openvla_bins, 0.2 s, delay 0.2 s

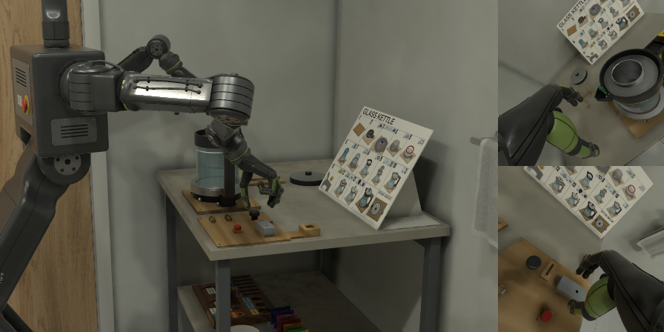R 27 96 1875, -1 98 21, 96 -5 28, 47, tips 15 16 124, 24 78 125, 7 78 125, -10 40 66, -21 39 59. L -176 -173 2252, -3 97 25, -99 1 -14, 82, tips 15 2 125, 24 -96 125, 6 -95 126, -10 -40 66, -21 -39 59. Base. Camera 623, 0 -97 -24

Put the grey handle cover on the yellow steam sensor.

129 131 126 128 128 128 126 128 128 128 128 128 128 128 128 128 128 128 128 128 128 128 128 128 128 128 128 128 218 128 128 128 128 128 128 128 128 128 128 128 128 128 128 128 128 128 128
